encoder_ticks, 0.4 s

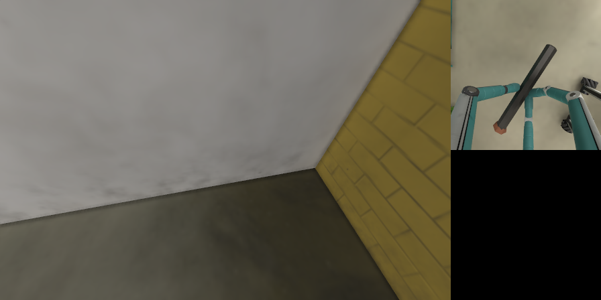R joints 65 30 -88 87 56 -76 -108, 636 -137 568, 9 -6 -99, -98 18 -10, 13, tips 0 -18 199, 4 9 196, -5 9 196. Torso joints 253. Base. Camera 2494 2157 1567, -66 2 -75, 2 100 1
2792,2391,1050,3043,2684,1183,822,13,0,-18,199,4,9,196,-5,9,196,253,0,0,2048

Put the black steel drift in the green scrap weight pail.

2774,2375,1077,2937,2763,1218,768,0,-2,5,191,-11,-7,188,11,-6,187,253,0,0,2048
